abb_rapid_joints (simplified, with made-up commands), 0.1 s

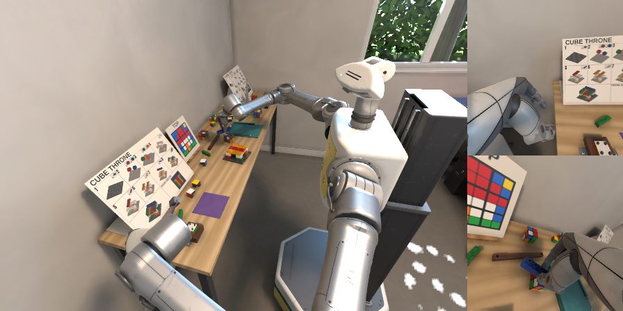R joints 67 67 -65 112 49 -96 95, 683 -363 119, -1 -10 -99, 77 -64 5, 2, tips 16 37 133, 17 61 135, 7 48 68, -11 46 60. L joints 18 86 -6 98 -93 55 -135, 599 431 163, 16 -47 -87, -94 -34 1, 25, tips 14 -22 134, 16 -79 136, 7 -47 80, -11 -43 71. Torso joints 542. Base. Camera 225 706 711, 29 -77 -56, -95 -31 -7
T_ROB_R: MoveAbsJ [67.1,67.1,-65.1,111.5,48.5,-96.5,95.0], v10, fine, tool0;
T_ROB_R: g_MoveTo 2.1;
T_ROB_R: Set_thumb [16.3,36.5,133.3];
T_ROB_R: Set_index [17.5,61.1,134.8];
T_ROB_R: Set_middle [6.7,48.4,67.7];
T_ROB_R: Set_ring [-11.0,46.5,60.0];
T_ROB_L: MoveAbsJ [17.7,85.6,-6.3,98.5,-92.5,55.1,-135.4], v10, fine, tool0;
T_ROB_L: g_MoveTo 25.1;
T_ROB_L: Set_thumb [13.9,-21.9,133.9];
T_ROB_L: Set_index [16.0,-79.2,135.6];
T_ROB_L: Set_middle [7.1,-47.2,79.5];
T_ROB_L: Set_ring [-10.9,-43.1,71.0];
Set_torso [542.5];
Set_base [0.0,0.0,0.0];

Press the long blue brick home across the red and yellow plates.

T_ROB_R: MoveAbsJ [65.7,69.0,-64.3,118.6,48.3,-93.5,91.6], v300, fine, tool0;
T_ROB_R: g_MoveTo 0.0;
T_ROB_R: Set_thumb [22.3,76.5,112.3];
T_ROB_R: Set_index [26.0,23.4,111.8];
T_ROB_R: Set_middle [6.6,48.4,67.5];
T_ROB_R: Set_ring [-10.9,45.9,60.3];
T_ROB_L: MoveAbsJ [17.7,85.6,-6.3,98.5,-92.6,55.1,-135.3], v10, fine, tool0;
T_ROB_L: Set_thumb [13.8,-21.3,133.8];
T_ROB_L: Set_index [15.9,-78.9,135.6];
T_ROB_L: Set_middle [7.0,-47.5,79.3];
T_ROB_L: Set_ring [-10.9,-43.1,71.1];
Set_base [-0.1,0.1,0.0];
